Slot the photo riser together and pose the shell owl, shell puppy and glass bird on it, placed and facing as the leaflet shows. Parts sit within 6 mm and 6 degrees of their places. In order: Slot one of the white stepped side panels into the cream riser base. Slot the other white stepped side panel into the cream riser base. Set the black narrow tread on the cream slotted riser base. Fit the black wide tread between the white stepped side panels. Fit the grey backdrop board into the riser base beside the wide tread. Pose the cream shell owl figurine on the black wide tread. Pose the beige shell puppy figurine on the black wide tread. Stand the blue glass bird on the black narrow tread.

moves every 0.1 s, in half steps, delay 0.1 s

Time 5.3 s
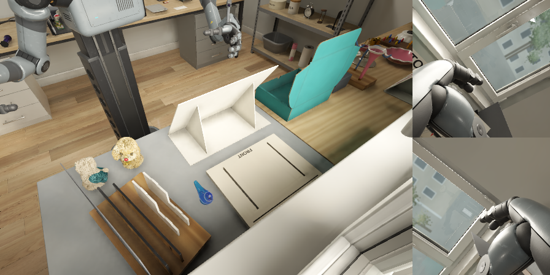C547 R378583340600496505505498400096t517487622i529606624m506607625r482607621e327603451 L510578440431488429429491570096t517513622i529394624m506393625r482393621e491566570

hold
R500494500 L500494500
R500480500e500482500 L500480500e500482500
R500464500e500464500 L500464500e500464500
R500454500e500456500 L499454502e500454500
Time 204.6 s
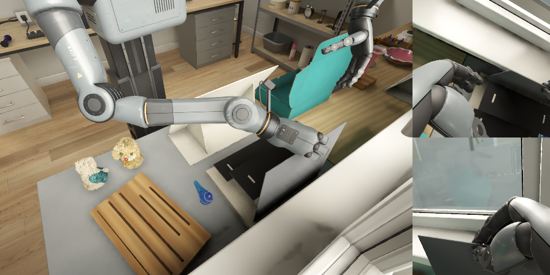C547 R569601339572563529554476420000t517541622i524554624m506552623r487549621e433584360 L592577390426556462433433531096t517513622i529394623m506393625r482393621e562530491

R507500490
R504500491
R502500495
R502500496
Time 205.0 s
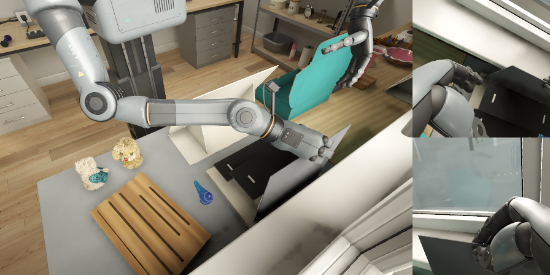C547 R571601337572563530554476420000t517541622i524554624m506552623r487549620e435583359 L592577390426556462433433531096t517513622i529394623m506393625r482393621e562530491

hold
hold
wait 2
R501498498
hold
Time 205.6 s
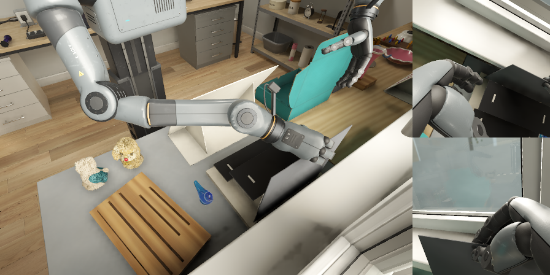C547 R571601336572563529554476420000t517541622i524554625m506552623r487548620e436583359 L592577390426556462433433531096t517513622i529394623m506393625r482393621e562530491

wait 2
Rt503519492i499486494m500496498r500498499
R498500499t500501500i500499500m500499500r500500501
Rt500499500i500501500m500501500r500501500
Rt500499500i500501500m500502500r500502500
Rt500499499i500502499m500502499r500503500
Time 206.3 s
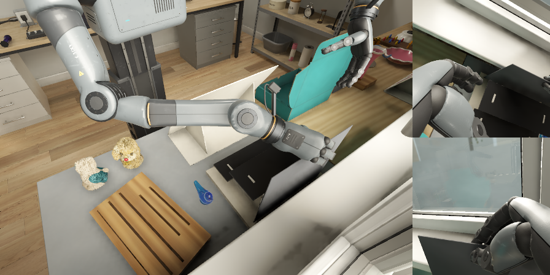C547 R571601336572563529554476420000t517538623i524556625m506553624r487549621e436583359 L592577390426556462433433531096t517513622i529394623m506393625r482393621e562530491

Rt500498499i500502499m500503499r500503500
Rt500491500i501509500m500509501r499511500
Rt500489500i501511500m500512501r499516501
Rt500491501i501508500m500510501r499513500
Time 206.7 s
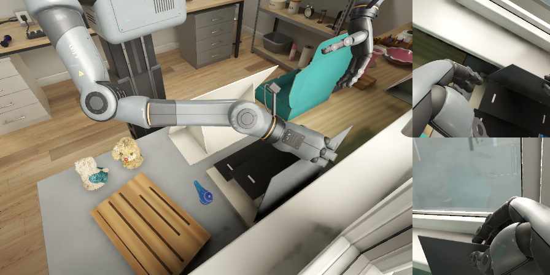C547 R571601336572563529554475420011t517533623i525562625m506559624r487557621e435583358 L592577390426556462433433531096t517513622i529394623m506393625r482393621e562530491

hold
hold
Rr500501500
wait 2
R502500496
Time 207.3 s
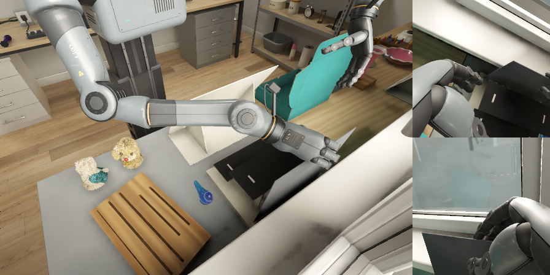C547 R571601336572563529554475420024t517526623i525567624m506567624r486567621e435583358 L592577390426556462433433531096t517513622i529394623m506393625r482393621e562530491

R505500493
R506498492
R507498490
R507500490
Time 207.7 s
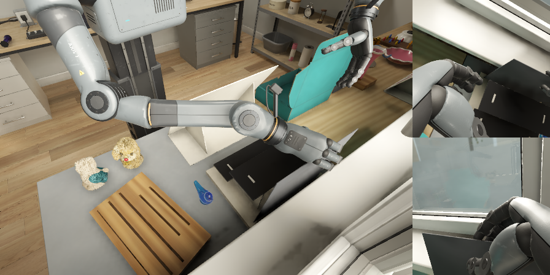C547 R572601335572563529554475420024t517526623i525567624m506567624r486567621e436582358 L592577390426556462433433531096t517513622i529394623m506393625r482393621e562530491

R505500493
R502500496
hold
hold
R502498496
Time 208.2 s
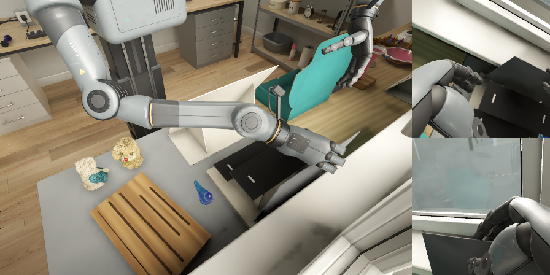C547 R573601333572563529554476420024t517526623i525567624m506567624r486567621e438581357 L592577390426556462433433531096t517513622i529394623m506393625r482393621e562530491

R502498495
R504500495
R504500495
hold
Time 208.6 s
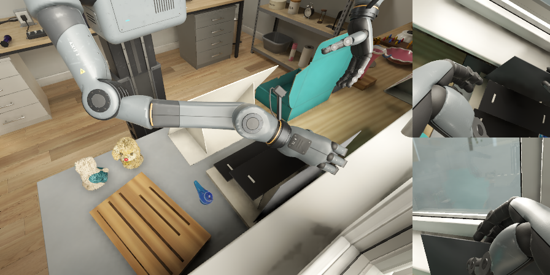C547 R574601332572563529554475420024t517526623i525567624m506567624r486567621e439580357 L592577390426556462433433531096t517513622i529394623m506393625r482393621e562530491

hold
hold
R497500503
R495500507
R494500508
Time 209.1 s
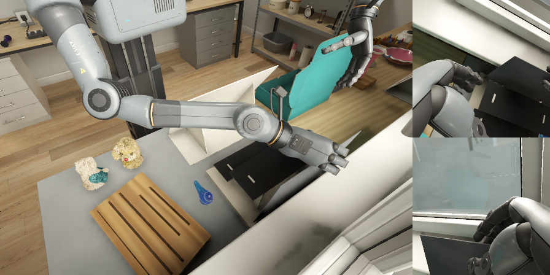C547 R574601332572563529554476420024t517526623i525567624m506567624r486567621e438581357 L592577390426556462433433531096t517513622i529394623m506393625r482393621e562530491

R494498508
R494500508
R492500508
R493500510
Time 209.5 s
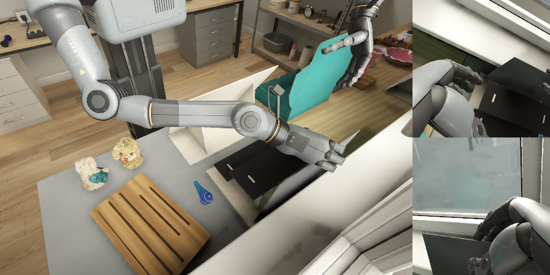C547 R573601334572563529554475420024t517526623i525567624m506567624r486567621e437582358 L592577390426556462433433531096t517513622i529394623m506393625r482393621e562530491

R493500510
R494500508
R495498507e493500495
R496500505
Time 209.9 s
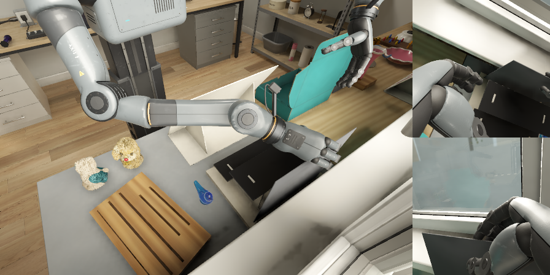C547 R571601336572563529554475420024t517526623i525567624m506567624r486567621e435583358 L592577390426556462433433531096t517513622i529394623m506393625r482393621e562530491

R497500503
R498500504
R498500504
hold
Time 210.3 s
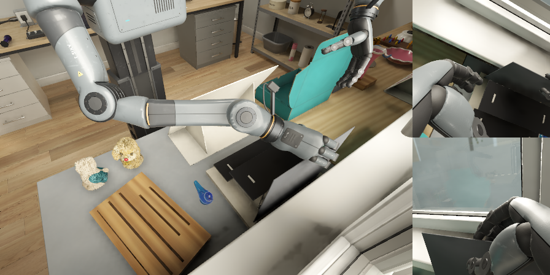C547 R571601337572563529554475420024t517526623i525567624m506567624r486567621e435583358 L592577390426556462433433531096t517513622i529394623m506393625r482393621e562530491

hold
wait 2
R497500503
hold
R497500503
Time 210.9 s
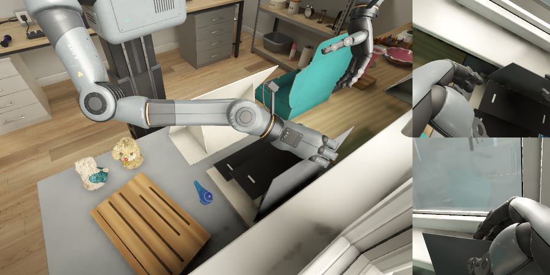C547 R571601337572563529554475420024t517526623i525567624m506567624r486567621e434583359 L592577390426556462433433531096t517513622i529394623m506393625r482393621e562530491

R498498504
R498498504
R498500504
R497500503
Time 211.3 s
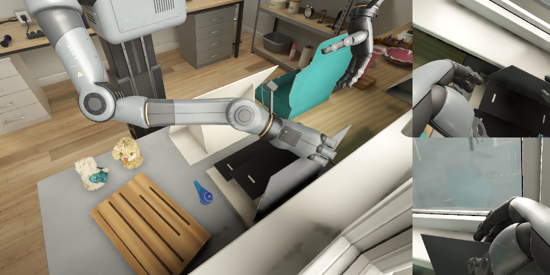C547 R570601338572563529554475420024t517526623i525567624m506567624r486567621e434584359 L592577390426556462433433531096t517513622i529394623m506393625r482393621e562530491

hold
R499500502
R499500502
hold
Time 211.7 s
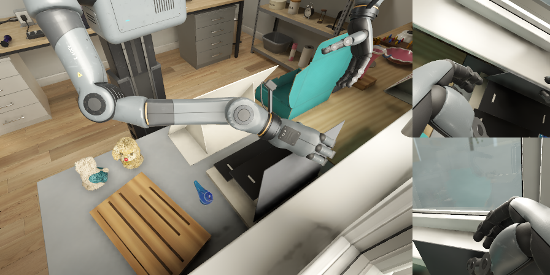C547 R570601339572563529554475420024t517526623i525567624m506567624r486567621e434584359 L592577390426556462433433531096t517513622i529394623m506393625r482393621e562530491

hold
R499500502
R497500503
hold
R497500503
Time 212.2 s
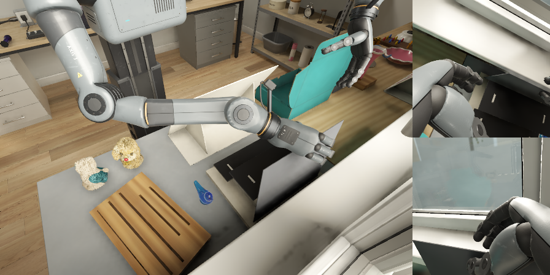C547 R569601339572563529554475420024t517526623i525567624m506567624r486567621e433584359 L592577390426556462433433531096t517513622i529394623m506393625r482393621e562530491

hold
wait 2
R501498498
R503498497
R504500495
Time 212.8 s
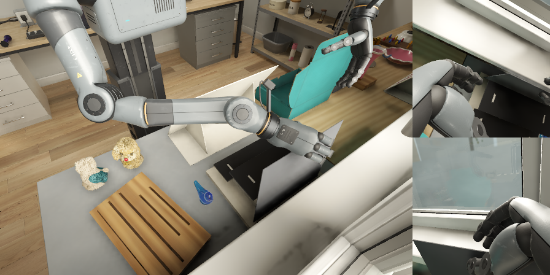C547 R569601339572563529554475420024t517526623i525567624m506567624r486567621e433584360 L592577390426556462433433531096t517513622i529394623m506393625r482393621e562530491

R502500495
R503500493
R504500491
R506500492
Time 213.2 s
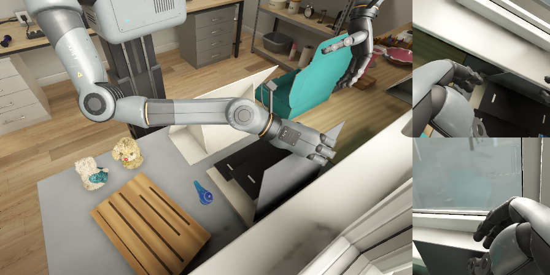C547 R570601338572563529554475420024t517526623i525567624m506567624r486567621e434583359 L592577390426556462433433531096t517513622i529394623m506393625r482393621e562530491

R506500492
R505498493
R502500495
R502500495
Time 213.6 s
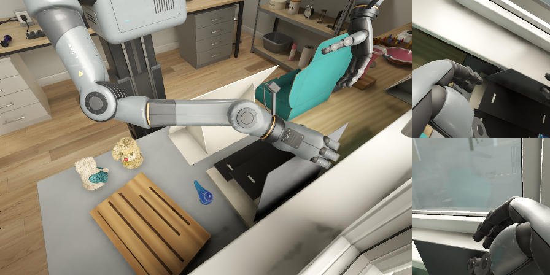C547 R571601336572563529554476420024t517526623i525567624m506567624r486567621e435583358 L592577390426556462433433531096t517513622i529394623m506393625r482393621e562530491

R502500495
hold
R501498498
R501498498
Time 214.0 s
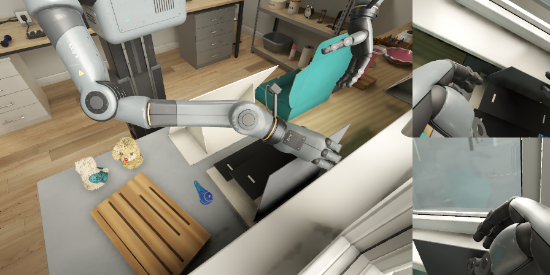C547 R572601335572563529554475420024t517526623i525567624m506567624r486567621e436582358 L592577390426556462433433531096t517513622i529394623m506393625r482393621e562530491

R501500498
hold
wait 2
R501500498
hold
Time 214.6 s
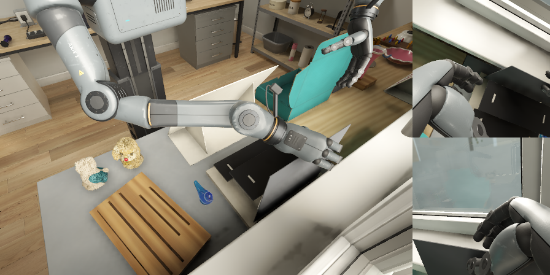C547 R572601335572563529554475420024t517526623i525567624m506567624r486567621e436582358 L592577390426556462433433531096t517513622i529394623m506393625r482393621e562530491

R501500498
R501500498
hold
hold
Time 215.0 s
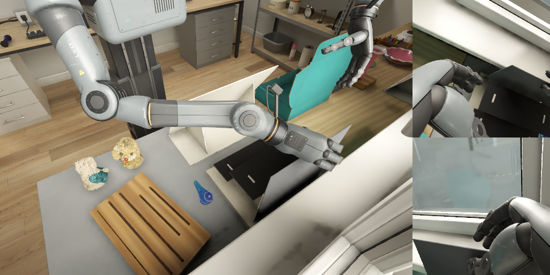C547 R572601334572563529554475420024t517526623i525567624m506567624r486567621e437582358 L592577390426556462433433531096t517513622i529394623m506393625r482393621e562530491

R500500500
hold
hold
hold
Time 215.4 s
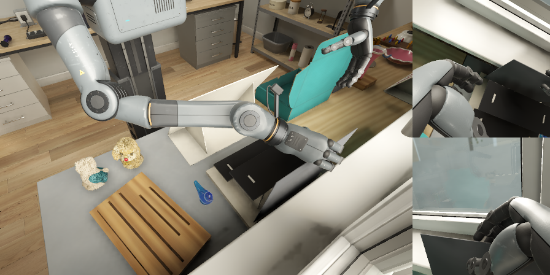C547 R573601334572563529554475420024t517526623i525567624m506567624r486567621e437582358 L592577390426556462433433531096t517513622i529394623m506393625r482393621e562530491

R497500501t500503500i500499500m500498500r500498500
R496500505t500505500i500496500m500496500r500496500
R494500508r500496500
R493498510t500504500i500496500m500496500r500496500
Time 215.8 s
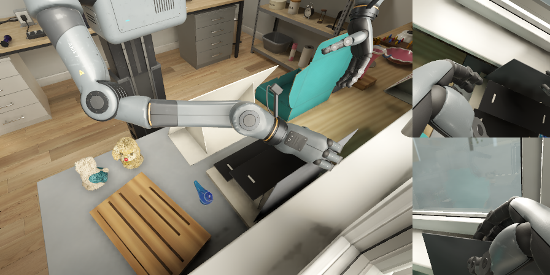C547 R572601335572563529554475420020t517529624i525566624m506565624r486565621e436582358 L592577390426556462433433531096t517513622i529394623m506393625r482393621e562530491

R493498512t500504500i500496500m500496500r500496500
R490498513i500496500m500496500r500496500
R490500513t499500500i500501500m500501500
R490500513t501510497i500495498m500498499
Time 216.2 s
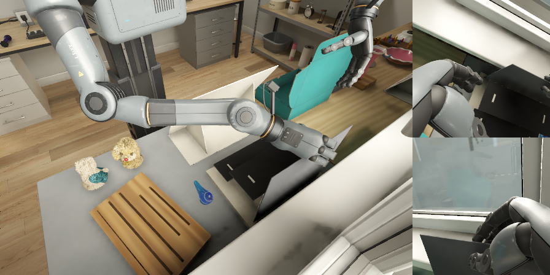C547 R570601338572563529554475420010t517534624i525561624m506560624r486560621e434584359 L592577390426556462433433531096t517513622i529394623m506393625r482393621e562530491

R493500512t500501500i500498500m500499500
R493500512t501507498i500496499m500498500
R494500508t502517493i499491497m500495498
R495500507t503527487i499485494m500492497
